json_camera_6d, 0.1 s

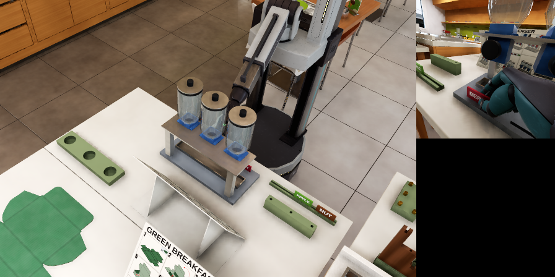R 139 98 1628, 35 89 30, -40 43 -81, 1, tips 15 40 122, 23 59 122, 5 53 123, -8 29 64, -17 31 57. Base. Camera 2067, 6 -68 -73
{"arm": {"position": [0.139, 0.098, 1.628], "rotation": [0.845, -0.168, -0.507, -0.400, 0.431, -0.809], "gripper": 0.001, "thumb": [0.015, 0.040, 0.122], "index": [0.023, 0.059, 0.122], "middle": [0.005, 0.053, 0.123], "ring": [-0.008, 0.029, 0.064], "little": [-0.017, 0.031, 0.057]}, "base": [0.000, 0.000, 0.000]}

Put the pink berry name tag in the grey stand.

{"arm": {"position": [0.138, 0.097, 1.628], "rotation": [0.845, -0.168, -0.507, -0.400, 0.431, -0.809], "gripper": 0.002, "thumb": [0.015, 0.039, 0.122], "index": [0.023, 0.060, 0.122], "middle": [0.004, 0.053, 0.123], "ring": [-0.008, 0.029, 0.064], "little": [-0.016, 0.031, 0.058]}, "base": [0.000, 0.000, 0.000]}
